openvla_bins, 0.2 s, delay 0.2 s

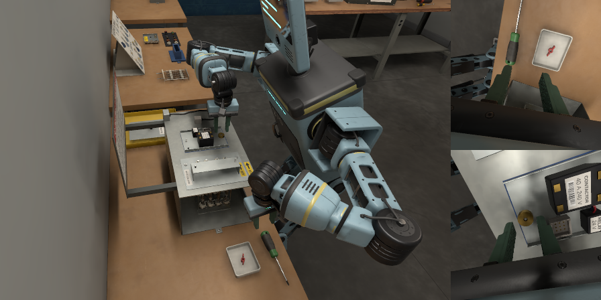R -15 -84 1168, -5 75 66, -98 9 -18, 32. L 119 221 911, 7 72 69, -94 27 -19, 42. Base. Camera 1715, 6 -75 -66

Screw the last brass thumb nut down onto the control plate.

116 97 149 128 127 127 75 128 128 128 128 128 128 97 128 128 128
